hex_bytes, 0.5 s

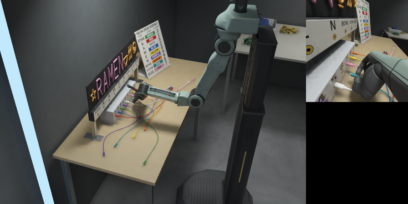R -123 1407 1961, -43 89 16, 38 2 92, 0, tips 22 44 128, 25 69 131, 8 54 77, -13 51 69. Base. Camera 2305, 0 59 81, 100 0 0

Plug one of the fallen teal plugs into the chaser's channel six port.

8CF7F18778DB7A1788FFF800800800800800800800800800800800800800800800
